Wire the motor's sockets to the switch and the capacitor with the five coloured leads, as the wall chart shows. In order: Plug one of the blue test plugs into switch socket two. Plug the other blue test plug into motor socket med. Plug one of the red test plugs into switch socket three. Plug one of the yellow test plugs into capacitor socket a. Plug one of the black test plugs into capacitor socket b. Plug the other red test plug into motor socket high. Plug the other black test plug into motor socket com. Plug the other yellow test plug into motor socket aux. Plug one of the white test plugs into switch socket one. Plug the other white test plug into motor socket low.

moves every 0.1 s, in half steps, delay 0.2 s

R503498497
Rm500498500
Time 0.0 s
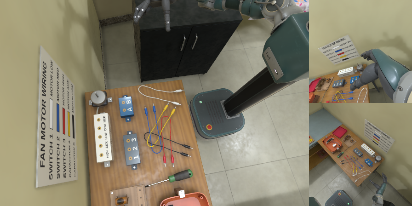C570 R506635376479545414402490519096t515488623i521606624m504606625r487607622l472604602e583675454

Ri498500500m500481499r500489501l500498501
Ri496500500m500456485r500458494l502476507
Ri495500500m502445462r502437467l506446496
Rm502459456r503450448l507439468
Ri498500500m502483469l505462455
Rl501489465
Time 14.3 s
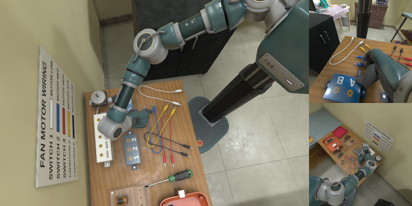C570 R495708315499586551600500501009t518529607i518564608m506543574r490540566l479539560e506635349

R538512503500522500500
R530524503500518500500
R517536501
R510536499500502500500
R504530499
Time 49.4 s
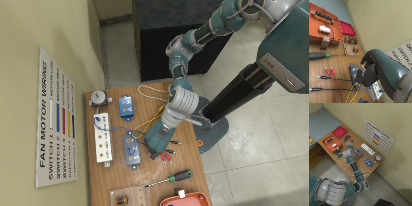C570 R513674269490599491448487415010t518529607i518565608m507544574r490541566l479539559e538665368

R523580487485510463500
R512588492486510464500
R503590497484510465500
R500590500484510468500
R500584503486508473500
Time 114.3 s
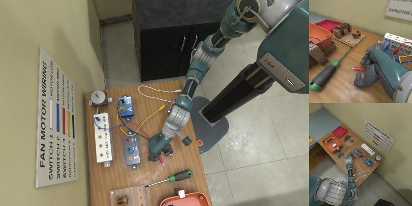C570 R518712262518586452407499462018t516521607i517565608m507543574r490540566l478539560e567675370

R503506500t500501499i500501500m499500500r499500500l501500500
Rt500501499i500501500r499500500
R503502500t500499501i499507503r500500501l500500501
Rt500500501
Rt500500501
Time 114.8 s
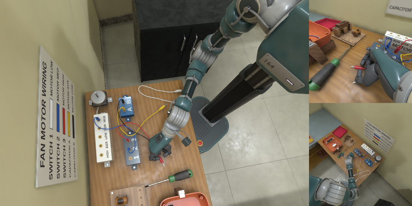C570 R518714262519586452407499462008t517529605i518561606m506543574r490540565l479539559e567675371

hold
hold
R503500497501508501500e505500493
R500504494503516500500e511502485
R498508491506524500500e518506472
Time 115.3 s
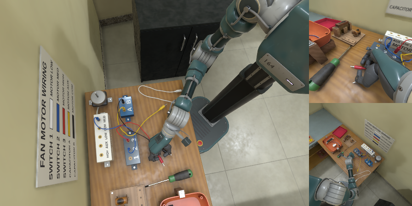C570 R518714262519586452407499463009t517529606i518564608m506543574r490540566l479539559e567675371

R495512488507528502500e520506468
R498514491504522502500e512504475
R499516496503514500500e502500487
R500516500e490498498
R501510499e487498504
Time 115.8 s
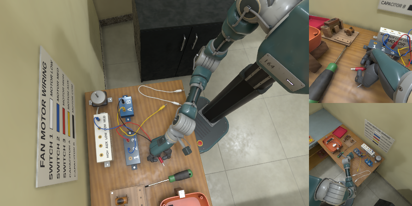C570 R517717260509588453402500482009t517529606i518564608m506543574r490540566l479539559e571676364

Re490500504
R503502500
hold
hold
hold
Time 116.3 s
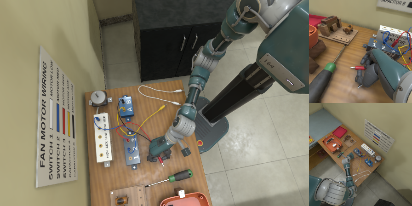C570 R517719260508588453401500483009t517529606i518565608m506543574r490540566l479539559e569676364

Rt500502500i500497500
Rt500505500i500495500
hold
Ri500495500
Ri501495500
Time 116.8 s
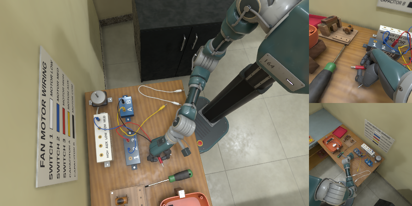C570 R517719260508588453401500483005t517532606i518562608m506543574r490540566l479539559e569676364

Rt500501500i501495500
Rt500500499i500498499
Rt501505498i501494497m501500498r500500498l500500498
Rt501509496i501491495m501500497r500500497
Rt501510495i502490495m500500497l501500497
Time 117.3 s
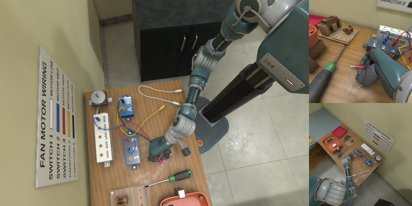C570 R517719260508588453401500483002t517533606i519558608m506543574r490540566l479539559e569676364

Rt501509496i502492496m500500497r500500497
Rt500506497i501495498m500500497r500500497l501501498
Rt500505498i500496498m500500497l500500498
Rt500506497i500494498m500500497r500500497l500500498
Rt500505498i500495498m500500497l500500498
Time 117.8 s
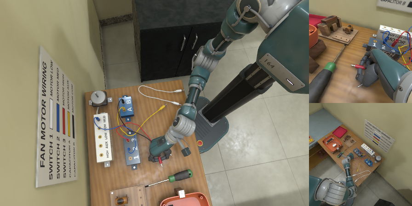C570 R517719260508588453401500483000t518535606i519556607m506543569r490540561l479540555e569676364

Rt500506497m500500497r500501497l500501498
Rt500507497i501493497m500500497l500501498
Rt501509496i502492496m500501498l500501498
Ri502491496r500501499
Rt501511495i502490495m500501499l500501499
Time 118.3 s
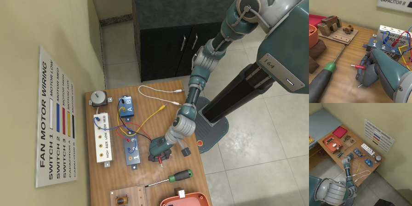C570 R517719260508588453401500483000t518534606i519556607m506543564r490541557l478541552e569676364

Rm500501499r499501499
R501498499500500503500t501513494i501489494r499501499
R501492499500498503500t501513493r500501499e488498505
R503480497501496504500r500501499e474494510
R503464497501492510500t500508496i501492496e467492514
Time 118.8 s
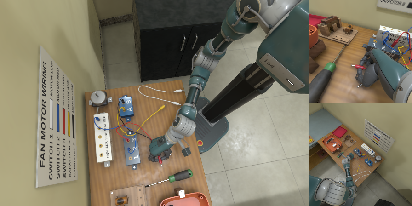C570 R517719260508588453401499483001t518535607i519556608m506545563r490542556l478542551e569676364

R504452496504488516500t500506497i501494497e471494513
R506440492505484520500e484498506
R507432490506480524500e487498504
R506428492507476529500e477494508
R506428492507476531500e467492509
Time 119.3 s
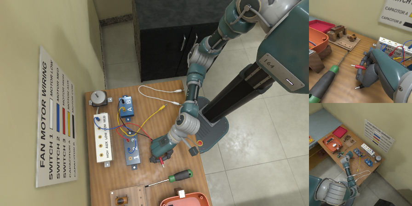C570 R517707259501590456405488473001t518534607i519556608m506545563r490543556l478542551e563675367

R506428492507476531500e462490505
R505430493510476532500e459488503
R499430493510476532500e455486501
R493432495510478532500e449482501
R486436497510478532500
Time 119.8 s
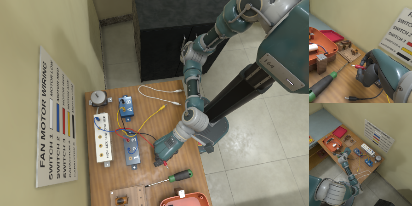C570 R517688257484591462420466451001t518534607i519556608m506545563r490543556l478542551e554672368

R473444497511478530500
R462454497511478530500
R453464499511478530500
R445476502513478532500
R439484502513478532500
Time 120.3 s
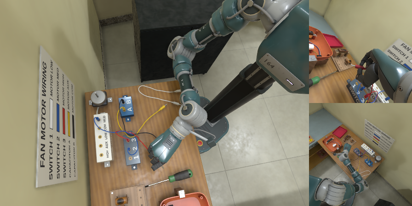C570 R509673256465588467444452432001t518534607i519556608m506545563r490543556l478542551e540666369

R435492503513480532500
R433496504513480532500
R435498506514480530500
R433500507514480530500
R430502507514480530500
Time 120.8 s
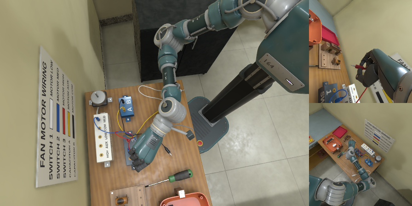C570 R490670257447579469473450418001t518534607i519556608m506545563r490543556l478542551e525656374

R429502508516480532500
R430504510516482532500
R432510511517482530500
R433518510517482530500
R437526512517482530500
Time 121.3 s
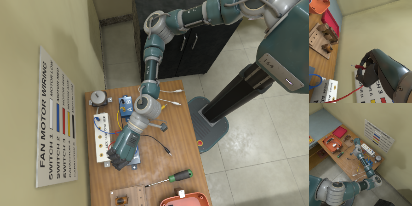C570 R470671260432566469502459409001t518534607i519556608m506545563r490543556l478542551e515644378

R446538512519482529500
R457548512519484529500
R470558511516486526500
R484560509513488520500
R494554505509490516500
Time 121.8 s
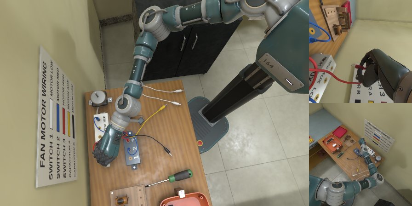C570 R454680263421551467525479406001t518534607i519556608m506545563r490543556l478542551e511639378

R498542504507494510500
R504528502
R503510500501500501500
R504504499
hold
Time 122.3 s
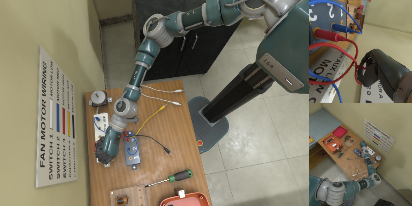C570 R452691264418546465533488406001t518534607i519556608m506545563r490543556l478542551e514645375

hold
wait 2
R503502500
R503504500
R503506500
R503506500
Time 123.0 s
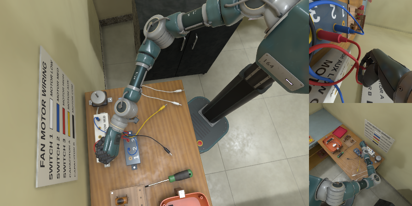C570 R453692264418546466533488406001t518534607i519556608m506545563r490543556l478542551e515646375

R503508500
R504508499
R504506499
R503504500
R503504500
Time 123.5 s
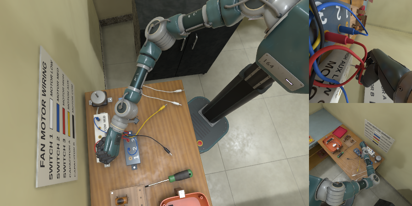C570 R453694264418546466533488406001t518534607i519556608m506545563r490543556l478542551e516647374

hold
R503502500
hold
hold
hold
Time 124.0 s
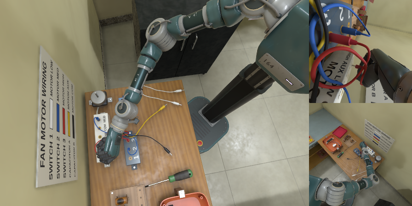C570 R453695264418546466533488406001t518534607i519556608m506545563r490543556l478542551e517648373

hold
R501504499t500508496i501493497
R501508499t501512494i502490495r500500501
R504510499t502513493i503488493
R504510502t502516491i503486491
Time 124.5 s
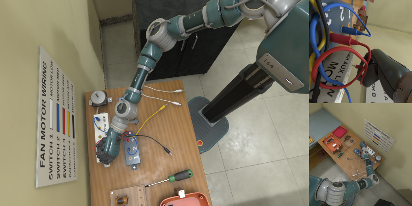C570 R453696264418546465533488406001t517535606i519556608m506545563r490543556l478542551e517649373

R503512500t503518490i504484490r500501499
R503512500t503520488i504482488
R503512500t504522486i505480486
Rt504524484i505478484
hold
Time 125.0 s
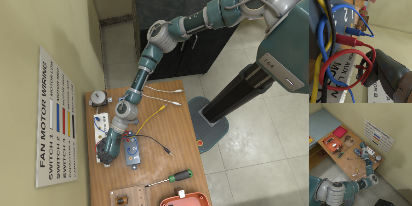C570 R452697264418546466533488406000t516535606i519556608m506545563r490543556l478542551e518650372

hold
R504502499t504522486i505480486m500500501r500499501l500500501
R504500499t502513493i502489493m500499505r500498503
R504498499t501502498i500500498m500499509r500497508l500499504
R504494499t501498500i499505500m500499509r500499505l501498505
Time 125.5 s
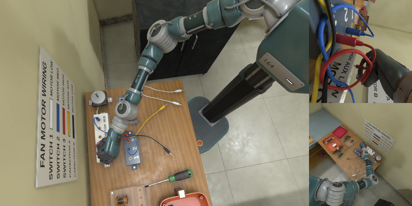C570 R453697264418546466533488406000t517536606i519556608m506545563r490543556l478542551e518650372

R503484500t501497500i499505500r500499503
R500474500r500500502
R499472501m500500502l500500502
R500476500r500500502
R503486500i500499500r500500502l500500502
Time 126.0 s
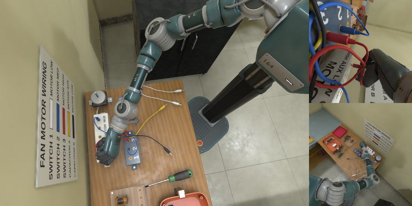C570 R452694264418546466533488406005t518533606i518562608m506543573r490540563l479540556e516648373

R503492500t500501500r500500502
hold
Rt500503500i500498500l501499501
Rt500504500i501495500
hold
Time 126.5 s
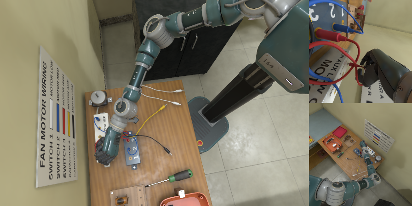C570 R452691264418546466533488406004t518533606i518561608m506543574r490540566l478540559e515645375

hold
Rt500502498i500496498m500500499r500500499
Rt501508495i502491495m500500497r500500497l500500498
Rt502513492i503487492
R503500500t501508496i501492496m500500497r500500497l501500497
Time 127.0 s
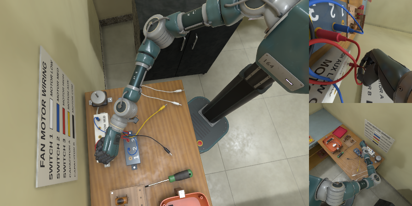C570 R452691264418546466533488406000t518538605i519555607m507543574r490540566l479539559e515645375

R503504500t500503499i500497499m500500497r500500497l501501497
R503508500t500500501i500500501m500500497r500500497
R504514502m500500497r500500497l500500498
R503520503m500500497r500501498l500501498
R503524503l500501499
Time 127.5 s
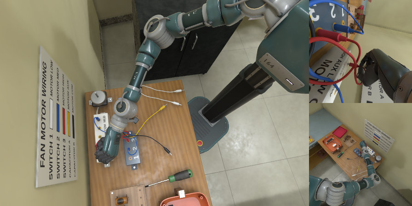C570 R452692264418545465533488406000t517539605i519554607m507543569r490540561l479540555e515646374

R501522501m500501500r499501500l500501500
R503526503t501501500m500500502r499500501l500500501
R504526504t501500500i500498500r500500502l500499502
R504528504m500500503r500500502l500499502
Ri500498500r500500502l500499502
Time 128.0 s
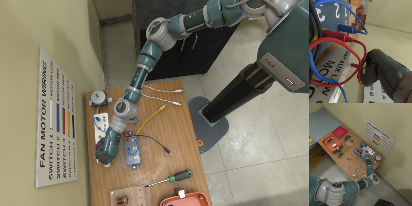C570 R452693264418545465533487406000t516538606i519555607m507544568r490541560l479541554e517648373

Rm500500502r500500502
hold
Rt502500500
Rt502501500i501497500m500500499r500500499
R503530506l501501499
R500532506m500500498r500500498
R500534506l500501499
R500536506l500500499
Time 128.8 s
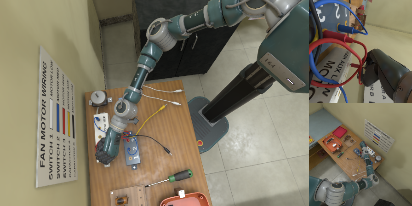C570 R452694264418545465533487407000t516539605i519556607m507543570r490541562l479540556e517648373

hold
Ri501496500m500501499r500501499
Rt502502499i501495499m500501498r500501498l500500499
hold
Rl500501499
R501538507m500500499
Rt502503499m500500498r500501499l501501499
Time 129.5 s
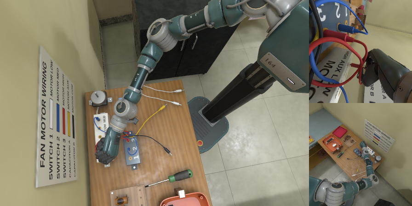C570 R452694264418545464533487407000t516539605i519556607m507544567r490542559l478540554e517648372

Rr500501498l500500498
R500532506i501494499m500500498l500500498
Rr499501498
Rm500501498l500501499
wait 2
R500534506
R500536506
